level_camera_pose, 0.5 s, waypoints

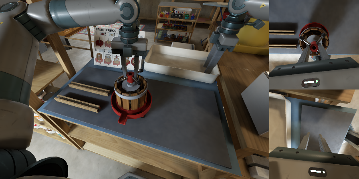R 350 324 454, 0 100 0, -29 0 -96, 40. L -19 335 409, 0 100 0, 99 0 -14, 37. Base. Head 17 46. Camera 582, 0 72 69, 100 0 0
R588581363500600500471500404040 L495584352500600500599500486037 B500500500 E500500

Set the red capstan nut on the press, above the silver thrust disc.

R587581363500600500471500404040 L495584352500600500554500416094
